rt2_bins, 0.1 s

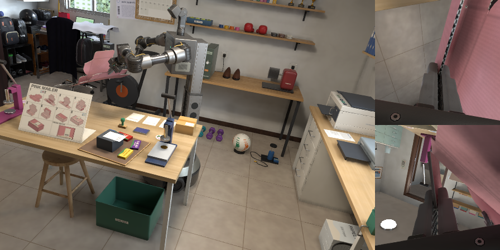R 563 -210 196, 77 60 -21, -62 64 -45, 4. L 586 19 261, 46 -46 -76, 52 -54 66, 3. Base. Camera 586 2276 914, -27 -87 -42, -96 23 13

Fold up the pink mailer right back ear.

0 127 128 128 128 127 128 255 128 128 128 128 128 128 255 128 128 128
